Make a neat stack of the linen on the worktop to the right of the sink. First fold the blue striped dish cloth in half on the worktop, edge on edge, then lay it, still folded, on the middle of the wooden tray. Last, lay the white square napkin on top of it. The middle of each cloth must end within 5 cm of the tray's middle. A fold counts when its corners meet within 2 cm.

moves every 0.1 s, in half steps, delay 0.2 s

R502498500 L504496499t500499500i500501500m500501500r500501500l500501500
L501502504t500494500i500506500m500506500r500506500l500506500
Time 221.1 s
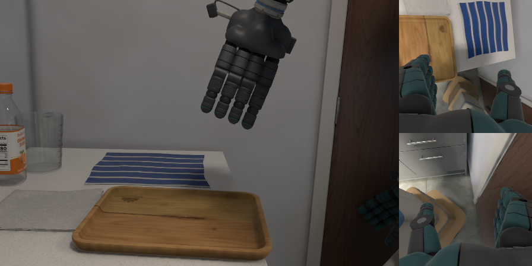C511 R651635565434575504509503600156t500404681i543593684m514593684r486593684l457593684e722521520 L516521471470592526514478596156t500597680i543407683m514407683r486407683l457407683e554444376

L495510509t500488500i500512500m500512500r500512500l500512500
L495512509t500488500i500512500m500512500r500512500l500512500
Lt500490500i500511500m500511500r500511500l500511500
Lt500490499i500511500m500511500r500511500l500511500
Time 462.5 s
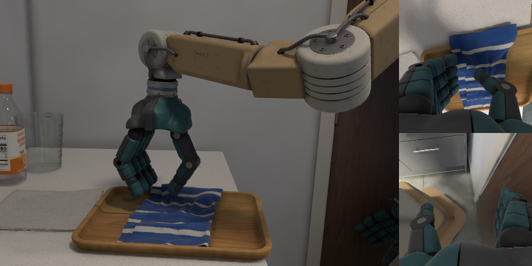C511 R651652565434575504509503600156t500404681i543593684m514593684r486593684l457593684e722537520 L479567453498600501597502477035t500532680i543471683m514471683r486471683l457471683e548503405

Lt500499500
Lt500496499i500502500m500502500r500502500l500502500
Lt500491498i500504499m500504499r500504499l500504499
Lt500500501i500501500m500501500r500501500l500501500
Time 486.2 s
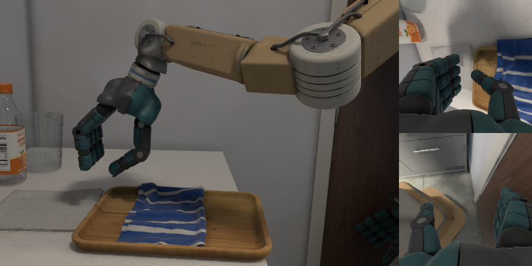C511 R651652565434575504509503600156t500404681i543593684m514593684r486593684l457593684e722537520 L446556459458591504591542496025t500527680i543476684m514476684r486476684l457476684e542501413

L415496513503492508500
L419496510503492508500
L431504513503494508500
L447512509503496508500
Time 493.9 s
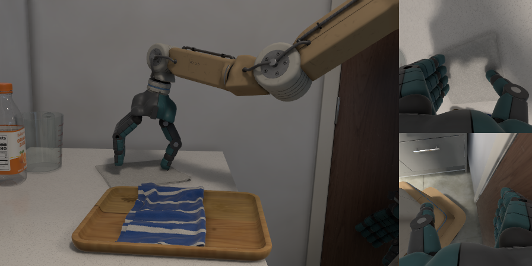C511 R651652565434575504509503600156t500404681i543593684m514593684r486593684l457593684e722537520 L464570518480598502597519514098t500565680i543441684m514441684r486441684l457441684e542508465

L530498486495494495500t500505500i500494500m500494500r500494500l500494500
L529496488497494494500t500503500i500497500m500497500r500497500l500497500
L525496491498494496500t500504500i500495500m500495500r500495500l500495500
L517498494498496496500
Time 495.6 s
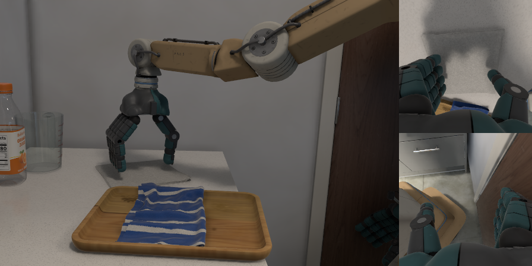C511 R651652566434575504509503600156t500404681i543593684m514593684r486593684l457593684e722537520 L463569512499600499591502542112t500570681i543433684m514433684r486433684l457433684e535496470

L506500499
hold
L504496501500500500500
hold
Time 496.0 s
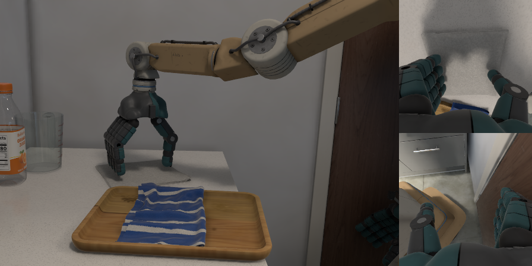C511 R651652565434575504509503600156t500404681i543593684m514593684r486593684l457593684e722537520 L463571511498600499591502542112t500570681i543433684m514433684r486433684l457433684e535496470

hold
hold
L506500497
L504504498
L504508499
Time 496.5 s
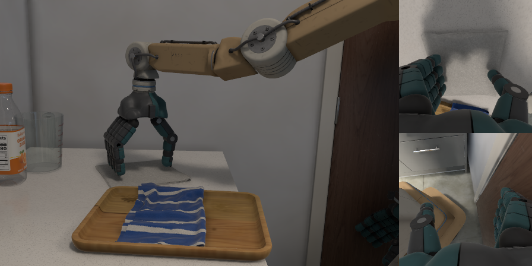C511 R651652565434575504509503600156t500404681i543593684m514593684r486593684l457593684e722537520 L463571512498600499591502542112t500570681i543433684m514433684r486433684l457433684e535496470

L504506501
L506506499
L506506497
L504506498
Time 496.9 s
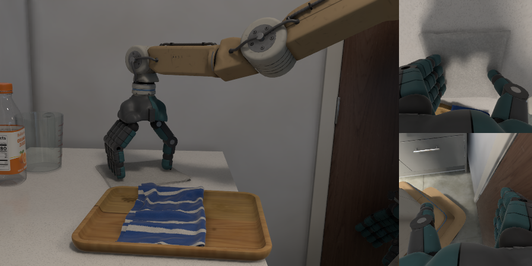C511 R651652565434575504509503600156t500404681i543593684m514593684r486593684l457593684e722537520 L463574512498600499591502542112t500570681i543433684m514433684r486433684l457433684e535495471

L506494497
Lt500501500
L504496499
hold
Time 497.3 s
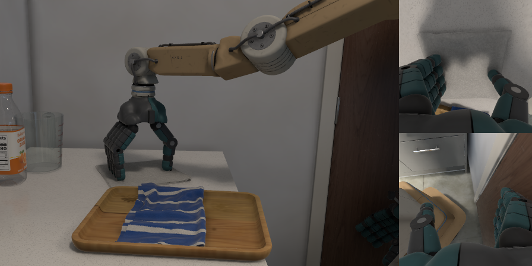C511 R651652565434575504509503600156t500404681i543593684m514593684r486593684l457593684e722537520 L463574512499600499591501542112t500571681i543433684m514433684r486433684l457433684e535496471

hold
hold
L504496499
L504500499
L504502499
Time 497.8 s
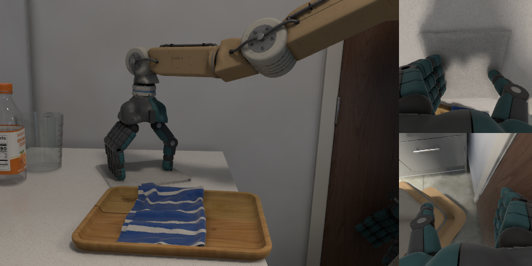C511 R651652565434575504509503600156t500404681i543593684m514593684r486593684l457593684e722537520 L463574512498600499591502542113t500571681i543433684m514433684r486433684l457433684e535495471

L504504499
Lt500497500i500502500m500502500r500502500l500502500
Lt500495501i500501500m500501500r500501500l500501500
Lt500487501i500504500m500504500r500504500l500504500
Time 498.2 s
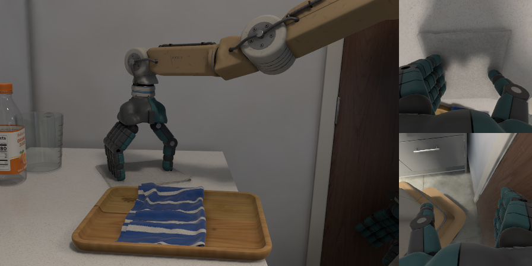C511 R651652565434575504509503600156t500404681i543593684m514593684r486593684l457593684e722537520 L463574512499600500591501542113t500571680i543433684m514433684r486433684l457433684e535494472

L504504498t500478500i500508500m500508500r500508500l500508500
Lt500476500i500509500m500509500r500509500l500509500
Lt500478499i500510500m500510500r500510500l500510500
Lt500481498i500511499m500511499r500511499l500511499
L503506494t500488498i500510499m500510499r500510499l500510499
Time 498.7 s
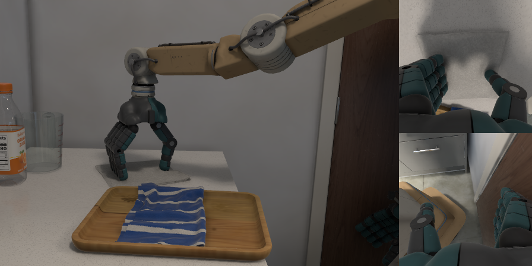C511 R651652566434575504509503600156t500404681i543593684m514593684r486593684l457593684e722537520 L463574512500600500591500542090t500556681i543441684m514441684r486441684l457441684e534494472

Lt500494500
Lt500503500i500501500m500501500r500501500l500501500
Lt500507501
Lt500511501i500496500m500496500r500496500l500496500
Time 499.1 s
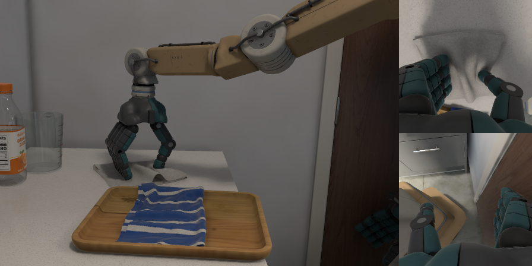C511 R651652566434575504509503600156t500404681i543593684m514593684r486593684l457593684e722537520 L463574512499600500591501542069t500545679i543451683m514451683r486451683l457451683e535494472

Lt500508501i500499500m500499500r500499500l500499500
Lt500508501
Lt500500501
Lt500495500i500502500m500502500r500502500l500502500
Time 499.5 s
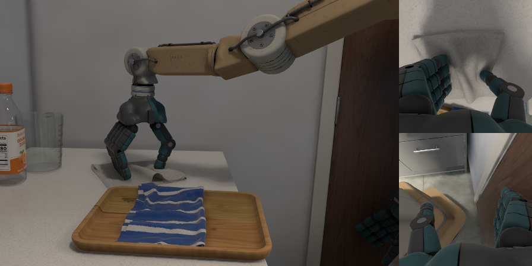C511 R651652565434575504509503600156t500404681i543593684m514593684r486593684l457593684e722537520 L462574512499600500591501542077t500551680i543449683m514449683r486449683l457449683e535494472

L508504497497500504500t500488499i500504500m500504500r500504500l500504500
Lt500481498i500507500m500507500r500507500l500507500
L503506496t500476496i500510499m500510499r500510499l500510499
Lt500478496i500510499m500510499r500510499l500510499
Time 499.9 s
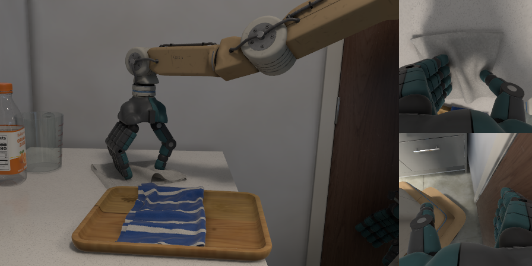C511 R651652565434575504509503600156t500404681i543593684m514593684r486593684l457593684e722537520 L463574512498600499591502542067t500545679i543452683m514452683r486452683l457452683e535495472

Lt500482496i500510499m500510499r500510499l500510499
Lt500490499i500509500m500509500r500509500l500509500
L506502497t500496501
Lt500501502
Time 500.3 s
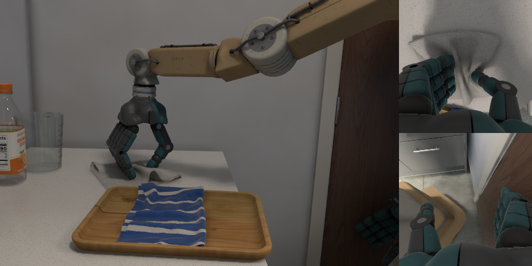C511 R651652565434575504509503600156t500404681i543593684m514593684r486593684l457593684e722537520 L462575512497600499591503542035t500525676i543464682m514464682r486464682l457464682e535495472

L508504497t500503502
L508506497500500500500t500506503
Lt500510504i500502501m500502501r500502501l500502501
Lt500505503i500499501m500499501r500499501l500499501
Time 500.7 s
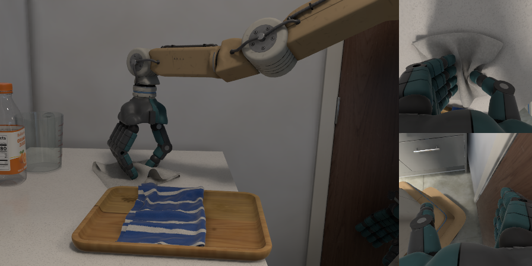C511 R651652565434575504509503600156t500404681i543593684m514593684r486593684l457593684e722537520 L462574512496600499591504542032t500525677i543467682m514467682r486467682l457467682e535496472

L508506497498500500500t500499501i500501500m500501500r500501500l500501500
Lt500491498i500504499m500504499r500504499l500504499
L508506497498500502500t500485495i500508498m500508498r500508498l500508498
Lt500485495i500508498m500508498r500508498l500508498
Lt500488497i500507499m500507499r500507499l500507499
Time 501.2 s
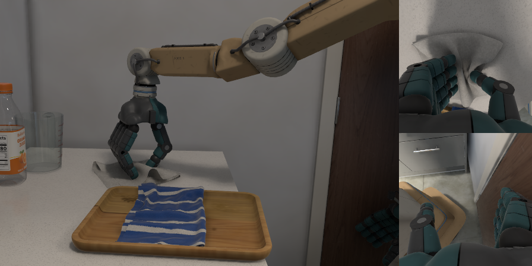C511 R651652566434575504509503600156t500404681i543593684m514593684r486593684l457593684e722537520 L463574512496600498591504542027t500522677i543469683m514469683r486469683l457469683e536496472

L508502497t500492498i500506499m500506499r500506499l500506499
L510502499500500502500t500494499i500505500m500505500r500505500l500505500
L508504499t500495499i500505500m500505500r500505500l500505500
L508504499498500500500t500495499i500504500m500504500r500504500l500504500
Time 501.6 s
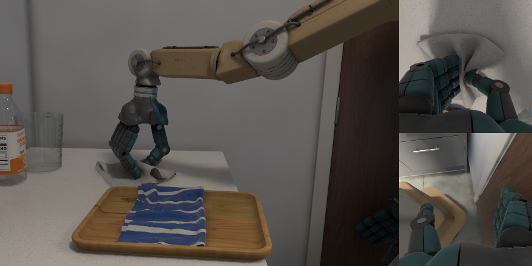C511 R651652565434575504509503600156t500404681i543593684m514593684r486593684l457593684e722537520 L462575512495600498590506542006t500510673i543477681m514477681r486477681l457477681e537498470

L508504499498500500500t500495500i500504500m500504500r500504500l500504500
Lt500495499i500504499m500504499r500504499l500504499
L508506499500500502500t500494498i500505499m500505499r500505499l500505499
hold
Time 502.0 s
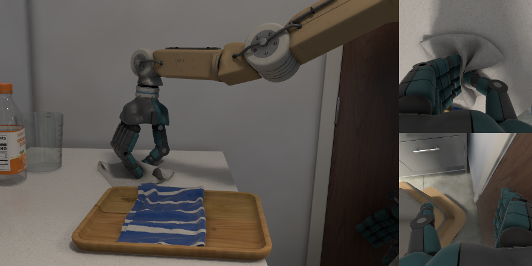C511 R651652565434575504509503600156t500404681i543593684m514593684r486593684l457593684e722537520 L462575512493600496590508542001t500507674i543480681m514480681r486480681l457480681e537499471

L508506497t500494498
Lt500493498
Li500505499m500505499r500505499l500505499
hold
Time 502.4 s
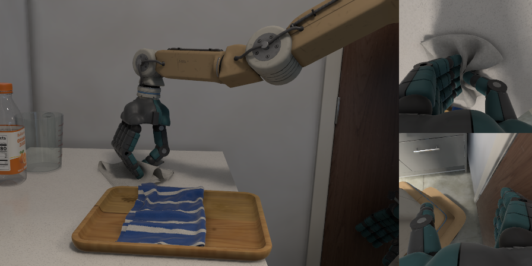C511 R651652565434575504509503600156t500404681i543593684m514593684r486593684l457593684e722537520 L462575512492600496590509542000t500507675i543481682m514481682r486481682l457481682e537500470

hold
Lt500493497
Lt500492497
hold
Lm500506499r500506499
Li500506499l500506499
L508504497
L508496497
L508488497t500491496i500506498m500506498r500506498l500506498
L506476497i500506498m500506498r500506498l500506498
L504466499i500506498m500506498r500506498l500506498
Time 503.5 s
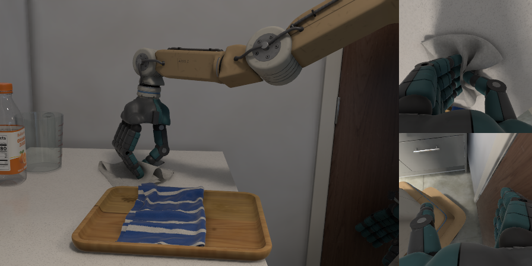C511 R651652566434575504509503600156t500404681i543593684m514593684r486593684l457593684e722537520 L463574512492600496590509542000t500507675i543482682m514482682r486482682l457482682e538500469

L504460499
L506464499t500490496
L504470498
L504480498
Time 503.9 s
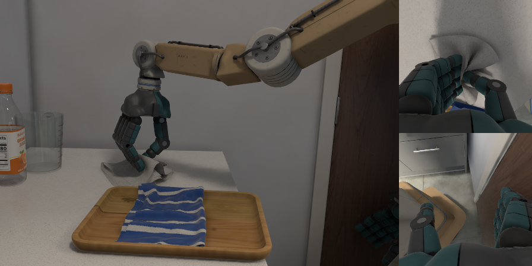C511 R651652565434575504509503600156t500404681i543593684m514593684r486593684l457593684e722537520 L463568512492600497590509542000t500507675i543483682m514483682r486483682l457483682e537500467

L504488499i500506498m500506498r500506498l500506498
hold
hold
hold
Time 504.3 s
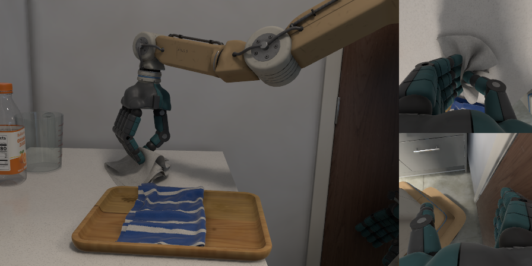C511 R651652565434575504509503600156t500404681i543593684m514593684r486593684l457593684e722537520 L463565512492600497590508542000t500507676i543483682m514483682r486483682l457483682e537500467

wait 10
L504484499
L506470499
L508460501
L510460503
L510460503
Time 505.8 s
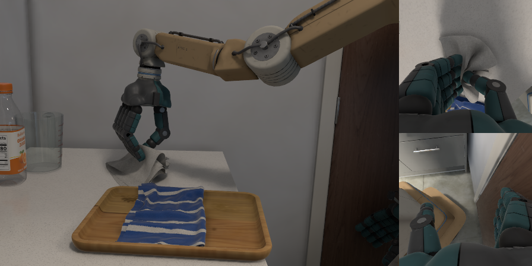C511 R651652565434575504509503600156t500404681i543593684m514593684r486593684l457593684e722537520 L463561512492600497590509542000t500507676i543483682m514483682r486483682l457483682e536500466

L510464503
L508472503
L508480501
hold
